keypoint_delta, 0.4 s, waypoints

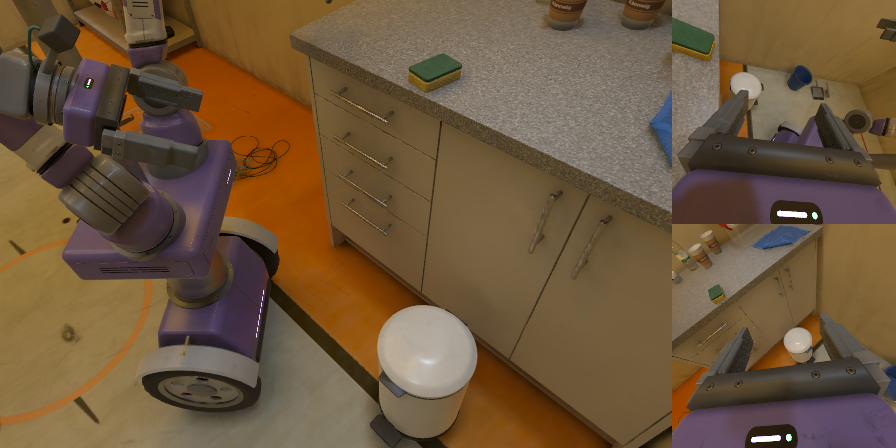R -203 314 444, 87 48 14, 13 7 -99, 94. L -87 360 931, 21 52 -83, -85 -32 -42, 94. Camera 1439, -6 75 66, 100 8 0

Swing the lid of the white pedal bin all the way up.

R546636458492505506500502507 L500500500
